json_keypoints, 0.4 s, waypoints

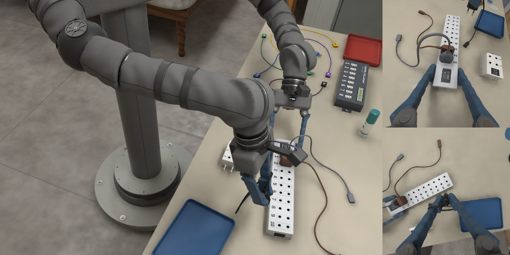R 732 4 106, 24 15 -96, 51 -86 0, 13. L 614 183 21, 54 -48 -69, -67 -74 0, 55. Camera 1015 -341 762, -59 35 -73, 50 86 0
{"right": {"points": [703.7, -13.3, 220.8, 723.8, 18.1, 105.6, 740.4, -9.9, 105.4]}, "left": {"points": [550.1, 240.7, 104.3, 589.2, 155.0, 21.0, 639.7, 211.0, 21.2]}}

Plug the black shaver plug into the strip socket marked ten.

{"right": {"points": [703.8, -13.3, 216.7, 727.1, 12.7, 101.5, 737.3, -4.5, 101.4]}, "left": {"points": [552.6, 248.2, 104.3, 589.9, 163.8, 20.9, 636.7, 209.6, 21.2]}}
